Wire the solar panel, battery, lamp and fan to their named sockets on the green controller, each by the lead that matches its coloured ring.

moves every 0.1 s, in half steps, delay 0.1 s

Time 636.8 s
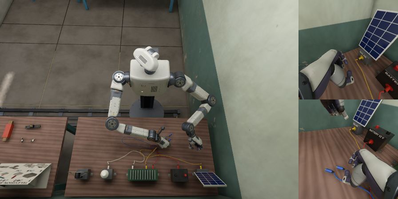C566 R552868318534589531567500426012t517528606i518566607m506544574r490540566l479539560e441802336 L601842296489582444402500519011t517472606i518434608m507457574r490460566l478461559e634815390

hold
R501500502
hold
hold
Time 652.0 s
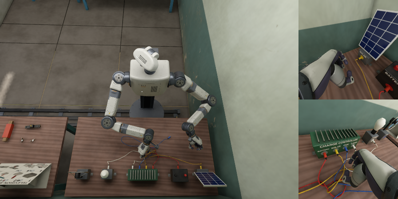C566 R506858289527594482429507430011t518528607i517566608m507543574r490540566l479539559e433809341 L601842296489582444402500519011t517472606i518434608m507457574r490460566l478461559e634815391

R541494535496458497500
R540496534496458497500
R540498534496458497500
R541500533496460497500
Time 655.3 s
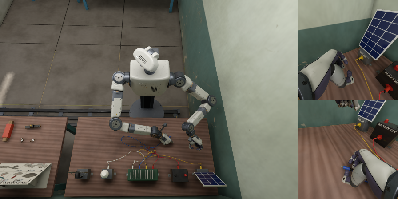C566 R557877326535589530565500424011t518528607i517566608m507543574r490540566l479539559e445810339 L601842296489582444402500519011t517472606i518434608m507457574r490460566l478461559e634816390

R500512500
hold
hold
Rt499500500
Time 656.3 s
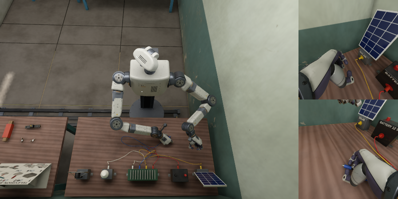C566 R557880326535589530565500424005t518532606i518561608m507543574r490540566l479539559e446811339 L601842296489582444402500519011t517472606i518434608m507457574r490460566l478461559e634816390

Rt499502500i500495500
Rt499503500i500495500
Rt500503498i501496498
Rt501512493i503489492m500500498r500500498l500500498
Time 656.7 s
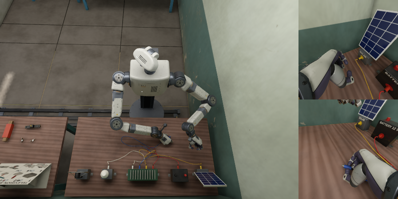C566 R557880326535589530565500424001t518534607i518557608m507543574r490540566l479539559e446811339 L601842296489582444402500519011t517472606i518434608m507457574r490460566l478461559e634816390

Rt502521487i504482486m500500497r500500497
Rt502517490i502484489m500500497l501500497
Rt502518489i499484489m500500497r500500497
Rt504519488i503482488m500500497r500500497l501501498
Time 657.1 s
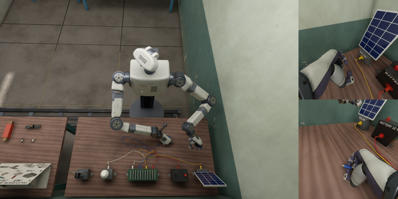C566 R557880326535589530565500424000t517535605i519556607m507543571r490540563l479539557e446811339 L601842296489582444402500519011t517472606i518434608m507457574r490460566l478461559e634816390

Rt502515491i503486491m500500497r500500497l501501498
Rt502514492m500500497r500500497l500500498
Rt502516490i504484489m500500497l500500498
Rt502516491i503485490m500500497r500501497l500500498
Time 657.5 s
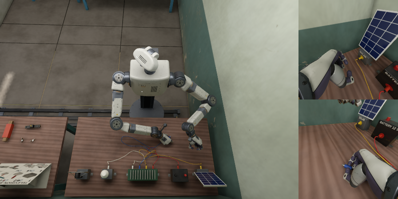C566 R557880326535589529565500424000t518535605i519556607m507543567r491540559l479540554e446811339 L601842296489582444402500519011t517472606i518434608m507457574r490460566l478461559e634816390

Rt501511494i502489493m500500497l500501498
Rt501509495i502490494m500500497r499501498l500501498
Rt501510494m500501498r499501498
Rt501509495i499491494l500501499
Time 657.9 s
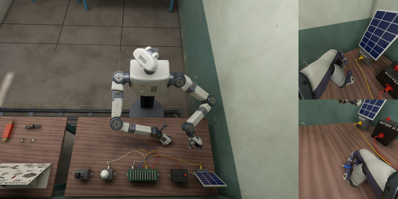C566 R557880326535589529565500424000t518535605i520556607m507543563r490541557l478541551e446811339 L601842296489582444402500519011t517472606i518434608m507457574r490460566l478461559e634816390

Rt501508496i501491495m500502499r500502499
Rm500501500
R498500501500502500500
R497492499500504500500
R491480500498510501500
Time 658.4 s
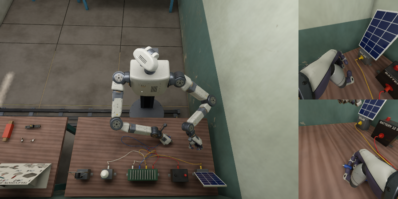C566 R557880326535589529565500424000t519535605i519556607m507545562r490543556l478542551e446811339 L601842296489582444402500519011t517472606i518434608m507457574r490460566l478461559e634816390

R478468496497522499500e467512510
R459462494497534499500
R436460488495538498500
R417460482495538498500t501510495i502490494
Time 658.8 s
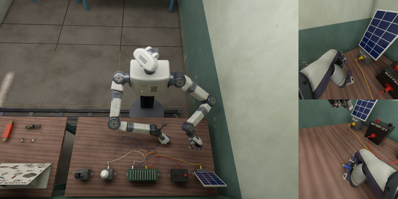C566 R553875325538589523554499416000t519535605i519556607m507545563r490543556l478542551e440814342 L601842296489582444402500519011t517472606i518434608m507457574r490460566l478461559e634815390

R399468478496540500500t501512494i502488493e414510533
R390474478496540500500t501515492i503486491e412502534
R387478477496538500500t502517491i503484489e414500537
R385482478496538502500t503519488i503482486e418498542
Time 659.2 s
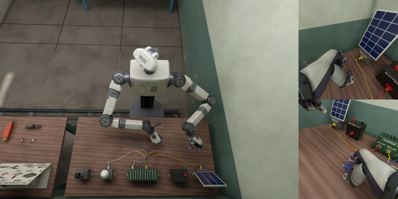C566 R534868321543590509529495404000t518535605i521556607m507545563r490543556l478542551e423817348 L601842296489582444402500519011t517472606i518434608m507457574r490460566l478461559e634815391

R384486476496538502500t503521487i504480485e423494544
R384490476496540502500e427494546
R384492476496538502500t503523486i505478484e432490546
R384492476496538502500e436486546
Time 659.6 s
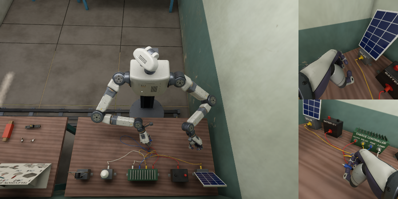C566 R511865316543590495503493400000t519536605i519556607m507545563r490543556l478542551e407816357 L601842296489582444402500519011t517472606i518434608m507457574r490460566l478461559e634815391

R384494474496538502500t503521487i505480486e440482544
R384496476496540502500t502516491i504483489m500501499r500501499l500500499e446484543
R386496475496540505500t501512494i503487492m500501498l500501499e451482541
R388496474496538505500t501510495i502489494m500500499e457480540
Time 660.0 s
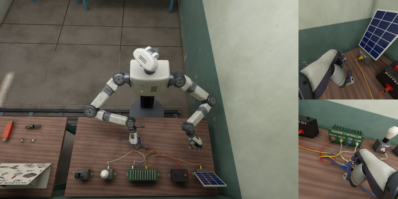C566 R488863310539590481477490403000t519536606i519556607m507545562r490543555l478542551e395813366 L601842296489582444402500519011t517472606i518434608m507457574r490460566l478461559e634816391

R387498472497538504500e461478538
R385502473497540504500m500499501l500499501e465480536
R383500472497540504500i500488492r500500501e469480532
R385502473497540504500e472480528
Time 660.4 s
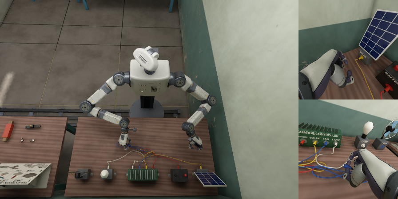C566 R465863304530590470452487413000t518535606i522556608m507545562r490544555l478543550e387809374 L601842296489582444402500519011t517472606i518434608m507457574r490460566l478461559e634815391

R384502471497540504500e477482525
R386502471498540505500i502489493l501500500e481484521
R386504471498538505500e486484516
R387504468498538505500e488486511
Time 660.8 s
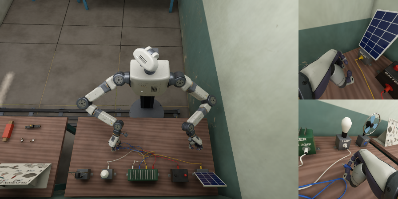C566 R442863299519590462431484430000t519535606i520556608m507545562r490544556l478542551e382805379 L601842296489582444402500519011t517472606i518434608m507457574r490460566l478461559e634815390

R387504468498540505500e492490506
R389504467498540505500t502511494i496489492e496494502
R388506465498540505500e501498497
R390510464500538504500e504500491
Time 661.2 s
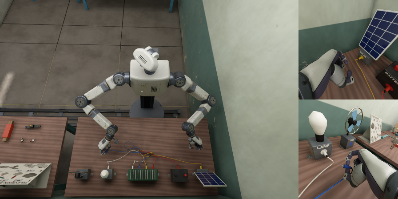C566 R418864292505590457415481451000t518535606i524555608m507545562r490544556l478542551e380803381 L601842296489582444402500519011t517472606i518434608m507457574r490460566l478461559e634815390

R390510460500540504500t502511494i501489493e510504484
R395512457500540504500e517508476
R399514451500540504500
R406516447500538504500
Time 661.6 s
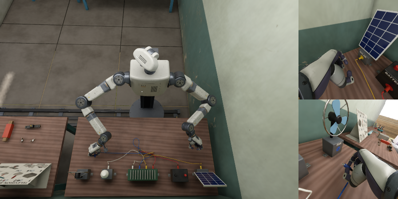C566 R396866284491590458405479475000t520535606i519555608m507545562r490544556l478542551e382803378 L601842296489582444402500519011t517472606i518434608m507457574r490460566l478461559e634815390

R432518450501536506500t501513493i503487492
R461516459501530506500t501516491i503485490
R485510474500522504500t501518490i504483488
R493504486500512500500t501517491i504484489
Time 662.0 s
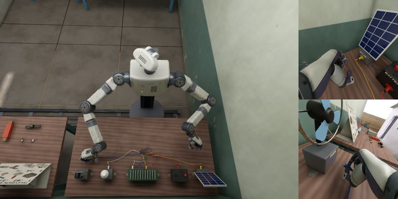C566 R381869275478590462403476499000t520535606i519555608m507545562r490544556l478542551e390808368 L601842296489582444402500519011t517472606i518434608m507457574r490460566l478461559e634815390

R497502495500506500500t501512494i503488492m500501500r499500499
Rt500510495i502489493
hold
R499500498
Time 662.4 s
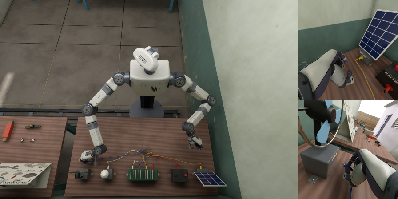C566 R380870273476590464403475505000t520535606i519556608m507546562r490544555l478542551e393809365 L601842296489582444402500519011t517472606i518434608m507457574r490460566l478461559e634815390

hold
Rt502511494i497488492
hold
hold
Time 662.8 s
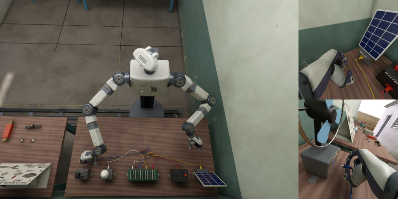C566 R380870273475590464403475505000t518535606i523555608m507546562r489544555l478542551e393809365 L601842296489582444402500519011t517472606i518434608m507457574r490460566l478461559e634815391

hold
R501502502499500498500
R508508512495500491500
R514516522494502483500
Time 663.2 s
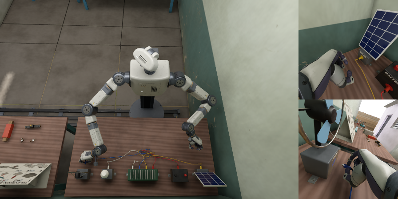C566 R380870273476590463403476505000t519535606i521555608m507546562r489544555l478542551e393809365 L601842296489582444402500519011t517472606i518434608m507457574r490460566l478461559e634815391

R518524527491504478500t503511495i500489493m500499501
R517528525490504476500
R514532520490504476500e481500525
R509530513491504478500
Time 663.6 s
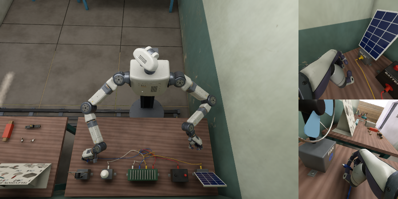C566 R384874277487590459401489508000t520535606i520555608m507545563r489544555l478542551e390810370 L601842296489582444402500519011t517472606i518434608m507457574r490460566l478461559e634815391

R505522506495502485500
R502514504
R500508500
R500504500
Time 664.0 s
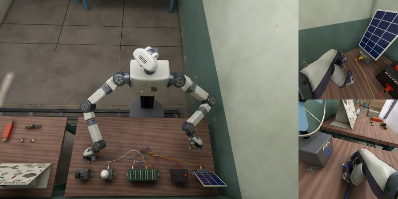C566 R385879279496589455400500509000t520535606i520555608m507545563r489544555l478542551e388810373 L601842296489582444402500519011t517472606i518434608m507457574r490460566l478461559e634816390

hold
hold
Rt500506498i500494497
Rt499500500i500499500
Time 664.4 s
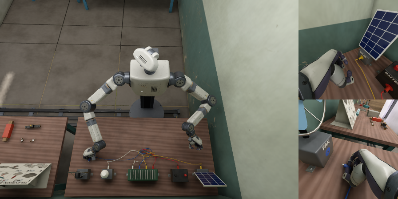C566 R385879279496589455400500509000t521535606i520555608m507545563r489544555l478542551e388810373 L601842296489582444402500519011t517472606i518434608m507457574r490460566l478461559e634816390

Rt500498500i500502500
Rt500496501i500504500
Rt499492500i499510499m500499503r500499502l500499501
Rt498492500i499509499m500499506r500498506l501497503
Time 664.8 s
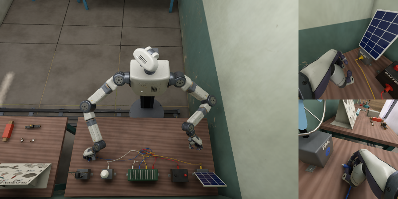C566 R385879279496589455400500509004t520533607i519558608m507545563r489544555l478542551e388810373 L601842296489582444402500519011t517472606i518434608m507457574r490460566l478461559e634816390

Rt498498499i499506499m500500506r500498504l501498505
Ri499501500m500500506r500498506
Rt499502500m499500505r500499505l500500502
Rm499500504r500499505l500501503
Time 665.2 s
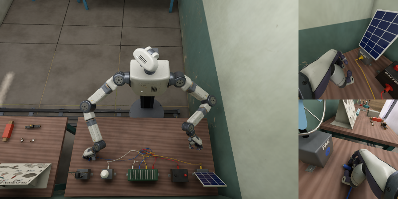C566 R385879279496589455400500509013t518527606i518566607m507544570r490541561l478539555e388811373 L601842296489582444402500519011t517472606i518434608m507457574r490460566l478461559e634816390

Rr500500502
Rr500500502l501500502
Rm500500501
R500500500500502500500l500500501
R501500502498512501500l500500501
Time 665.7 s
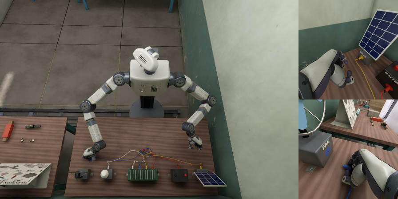C566 R385879279496589455400500509012t518528607i517566608m506544574r490540566l479540558e388810373 L601842296489582444402500519011t517472606i518434608m507457574r490460566l478461559e634816390

R504500503498520501500
R505504502500522500500
R503504501500516500500l501499501
R501504502500508500500
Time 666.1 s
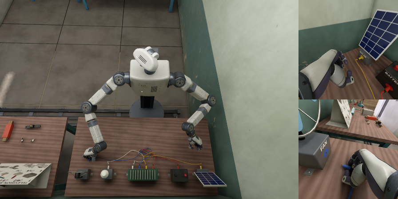C566 R386880279491589455402500520012t518528607i517566608m506544574r490540566l478540559e391812371 L601842296489582444402500519011t517472606i518434608m507457574r490460566l478461559e634816390

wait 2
Rt499500500
hold
Rt499505500i500495500
hold
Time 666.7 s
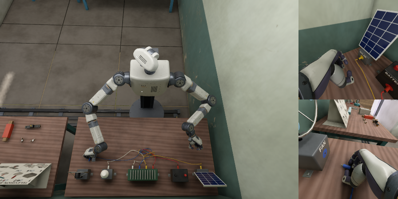C566 R386880279489589455403500523011t518528606i518566608m506544574r490540566l479539560e392813370 L601842296489582444402500519011t517472606i518434608m507457574r490460566l478461559e634816390

hold
Rt500502500i501495500
Ri501495500
Rt500498500i501495500
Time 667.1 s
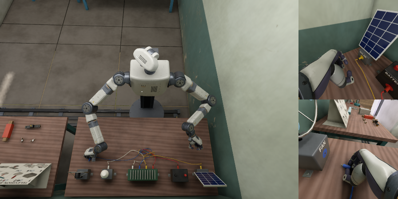C566 R386880280489589455403500523004t518533606i518560608m506544574r490540566l479539560e392813370 L601842296489582444402500519011t517472606i518434608m507457574r490460566l478461559e634816390

Rt499496500i500495500
Rt500503499i500496498r500500499l500500499
Rt501514494i502489493m500500498r500500497l500500498
Rt502523488i504483487m500500497l501500497
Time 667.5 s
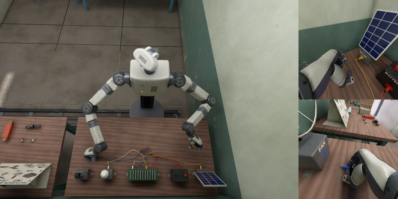C566 R386880280489589455403500523002t518532606i519555607m506544574r490540566l479539559e392813370 L601842296489582444402500519011t517472606i518434608m507457574r490460566l478461559e634816390

Rt502521488i504482487m500500497r500500497
Rt502517490i504484489m500500497r500500497l501501497
Rt501513494i502487493m500500497r500500497
Rt501512494m500500497r500500497l500500498
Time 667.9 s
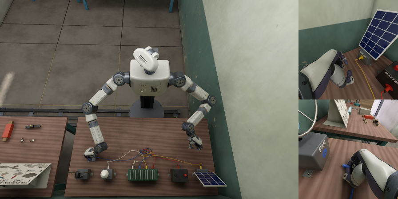C566 R386880280489589455403500523000t518535606i519556607m506544570r490540562l479539556e392813370 L601842296489582444402500519011t517472606i518434608m507457574r490460566l478461559e634816390

Rt501511494i502488493m500500497r500500497l500500498
Rt501514492i501486491m500500497l500500498
Rt502516490i502484489m500500497r500501497l500501498
Rt502519488i503482487m500500497l500501498
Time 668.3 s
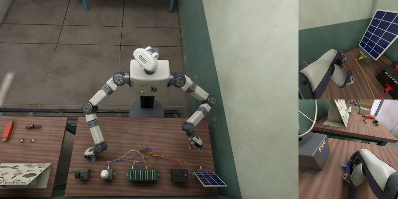C566 R386880280489589455403500523000t518535606i520556608m506544566r490540559l479540553e392813370 L601842296489582444402500519011t517472606i518434608m507457574r490460566l478461559e634816390

Rt503521487i504480486
Rt503522485i505479484m500501498r500501499l500501499
R500500500501500502500l500501499
R499492498506494508500r500501499
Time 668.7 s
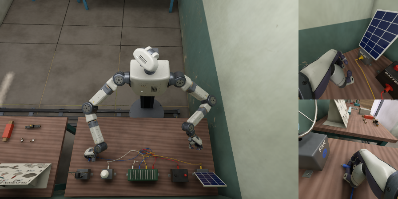C566 R386880280489589456403500523000t518535606i519556608m506544563r490541557l478541551e392813370 L601842296489582444402500519011t517472606i518434608m507457574r490460566l478461559e634816390

R497480495510486515500r500501499
R491464487511482521500t502518489i504482487m500501499
R483456480511482521500t501514492i503485490m500501498r499501498l500501499
R478464471511484521500t500509495i502489494
